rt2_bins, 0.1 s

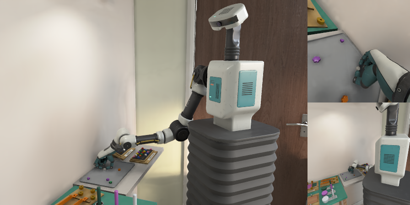R 515 -374 825, 4 -1 -100, 94 -34 4, 11, tips 18 29 107, 18 66 108, 7 43 74, -10 40 66, -21 39 60. Base. Camera 693 866 1445, -35 -92 -19, -93 36 0

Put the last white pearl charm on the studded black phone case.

0 128 128 128 128 128 128 226 128 128 128 128 128 128 128 128 128 128 128 128 128 128 128 128 128 128
